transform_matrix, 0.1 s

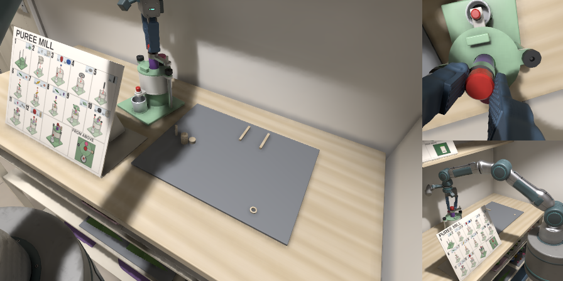R 694 261 213, 1 -1 -100, 55 84 0, 28. Base. Camera 113 -322 546, 64 36 -68, 54 -84 6
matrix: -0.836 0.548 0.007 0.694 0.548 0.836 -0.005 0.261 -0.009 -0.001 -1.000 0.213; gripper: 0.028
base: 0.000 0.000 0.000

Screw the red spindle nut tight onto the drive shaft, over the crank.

matrix: -0.754 0.657 0.005 0.693 0.657 0.754 -0.007 0.259 -0.008 -0.002 -1.000 0.213; gripper: 0.018
